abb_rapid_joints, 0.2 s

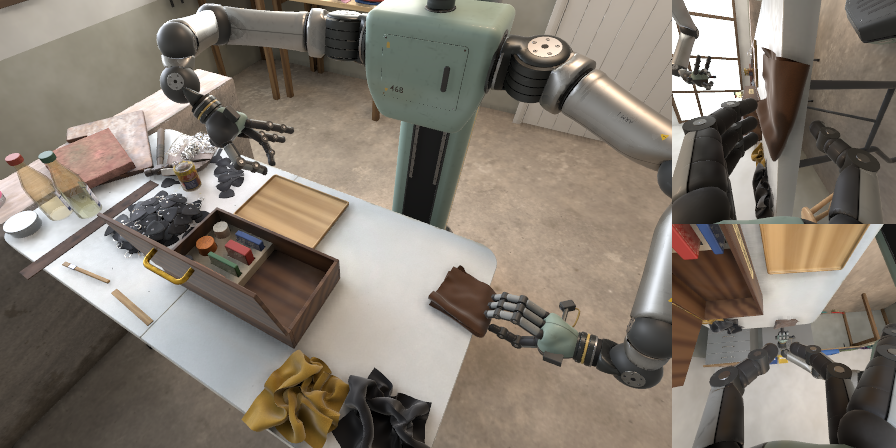R joints 102 71 -88 107 -67 46 -39, 480 -221 232, -5 75 -66, -100 -4 3, 13, tips 0 -16 145, 23 103 129, 0 14 147, -23 103 129. L joints 76 65 -114 68 -38 81 15, 471 345 3, -8 -96 -27, 4 27 -96, 61, tips 0 40 145, 23 -38 147, 0 -39 147, -23 -38 147. Torso joints 584. Base. Camera 945 252 729, -57 -36 -74, -49 87 -4
T_ROB_R: MoveAbsJ [102.5,70.8,-88.4,106.9,-67.3,46.1,-39.5], vmax, fine, tool0;
T_ROB_R: g_MoveTo 12.6;
T_ROB_R: Set_thumb [0.0,-15.9,144.9];
T_ROB_R: Set_index [23.0,102.5,129.2];
T_ROB_R: Set_middle [0.0,14.4,146.9];
T_ROB_R: Set_ring [-23.0,102.6,129.2];
T_ROB_L: MoveAbsJ [75.8,64.9,-113.9,68.3,-37.9,81.1,15.0], vmax, fine, tool0;
T_ROB_L: g_MoveTo 60.8;
T_ROB_L: Set_thumb [0.0,39.7,145.1];
T_ROB_L: Set_index [23.0,-38.3,147.0];
T_ROB_L: Set_middle [0.0,-38.8,146.9];
T_ROB_L: Set_ring [-23.0,-38.4,146.8];
Set_torso [584.3];
Set_base [0.0,0.0,0.0];

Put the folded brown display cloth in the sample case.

T_ROB_R: g_MoveTo 13.1;
T_ROB_R: Set_thumb [0.0,-16.3,145.1];
T_ROB_R: Set_index [23.0,103.0,128.9];
T_ROB_R: Set_middle [0.0,14.6,146.9];
T_ROB_R: Set_ring [-23.0,102.8,128.9];
T_ROB_L: MoveAbsJ [74.4,66.3,-110.9,71.8,-38.2,78.2,16.0], vmax, fine, tool0;
T_ROB_L: Set_thumb [0.0,39.9,145.0];
T_ROB_L: Set_index [23.0,-38.8,147.1];
T_ROB_L: Set_middle [0.0,-38.9,146.9];
T_ROB_L: Set_ring [-23.0,-38.6,146.8];
